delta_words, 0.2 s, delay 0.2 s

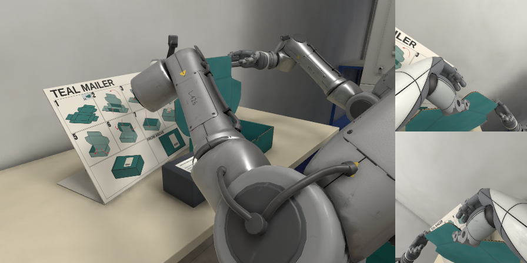R 135 80 913, -62 9 -78, -78 -8 62, 29, tips 15 28 134, 25 74 135, 6 73 135, -11 74 132. L -37 81 696, 61 8 78, 78 8 -62, 29, tips 15 -28 134, 25 -74 135, 6 -74 135, -11 -74 131. Base. Camera 372, 0 36 93, 100 1 0

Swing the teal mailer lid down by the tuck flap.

R left 22 down 3 near 22 tipnear 1 tipright 1 close 7t500504500i500498500m500498499r500496500 L right 16 down 2 away 30 tipnear 1 tipright 1 close 4t500498500i500501500m500501500r500504500 B500500500
